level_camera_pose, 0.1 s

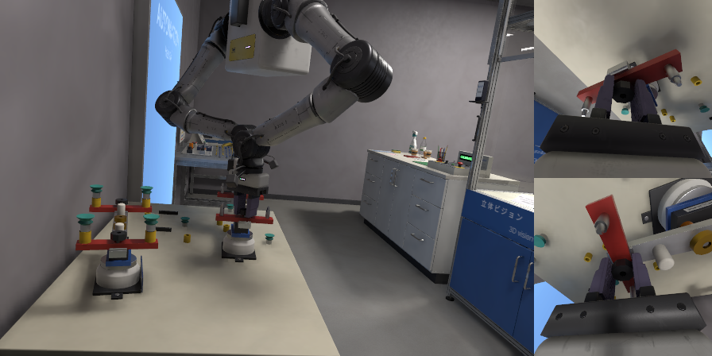R -58 273 1276, -1 100 0, -1 0 -100, 27. L -29 274 1018, 0 100 0, -85 0 52, 27. Base. Camera 439, 2 18 98, 100 -10 0
R485568569499600500499500400027 L493568505500600500415500552027 B500500500

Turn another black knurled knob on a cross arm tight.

R485568569500600500499500400000 L493568504500600499414500552042
